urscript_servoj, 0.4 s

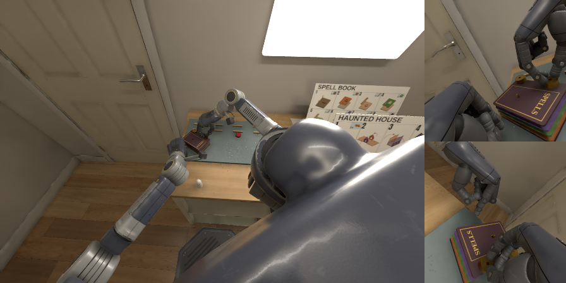R joints 78 55 -73 82 87 -77 -57, 471 -344 75, 2 7 -100, 61 79 7, 3, tips 15 41 122, 24 62 125, 6 56 123, -10 40 60, -21 40 55. L joints -11 39 -67 78 -14 -53 73, 479 -219 58, 29 -34 -89, -86 31 -40, 0, tips 21 -44 80, 18 -46 124, 6 -43 74, -10 -40 66, -22 -39 60. Torso joints 573. Base. Head -41 52. Camera 88 -51 627, 47 -41 -79, -66 -75 0
servoj([1.3546, 0.9594, -1.2755, 1.4246, 1.5257, -1.3441, -1.0000]) # right
rq_move(247) # right
set_thumb([0.015, 0.041, 0.122]) # right
set_index([0.024, 0.062, 0.125]) # right
set_middle([0.006, 0.056, 0.123]) # right
set_ring([-0.010, 0.040, 0.060]) # right
set_little([-0.021, 0.040, 0.055]) # right
servoj([-0.1965, 0.6818, -1.1663, 1.3556, -0.2500, -0.9335, 1.2827]) # left
rq_move(255) # left
set_thumb([0.021, -0.044, 0.080]) # left
set_index([0.018, -0.046, 0.124]) # left
set_middle([0.006, -0.043, 0.074]) # left
set_ring([-0.010, -0.040, 0.066]) # left
set_little([-0.022, -0.039, 0.060]) # left
set_torso([0.573])
set_base([0.000, 0.000, 0.0000])
set_head([-0.7202, 0.9021])

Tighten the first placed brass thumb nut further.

servoj([1.3510, 0.9527, -1.2815, 1.4122, 1.5188, -1.3379, -1.0101]) # right
rq_move(242) # right
set_thumb([0.016, 0.039, 0.123]) # right
set_index([0.024, 0.061, 0.125]) # right
set_middle([0.006, 0.058, 0.124]) # right
set_ring([-0.010, 0.042, 0.060]) # right
set_little([-0.021, 0.041, 0.054]) # right
servoj([-0.1991, 0.6761, -1.1672, 1.3630, -0.2527, -0.9435, 1.2830]) # left
rq_move(254) # left
set_index([0.017, -0.048, 0.125]) # left
set_little([-0.022, -0.039, 0.061]) # left
set_head([-0.7190, 0.9020])
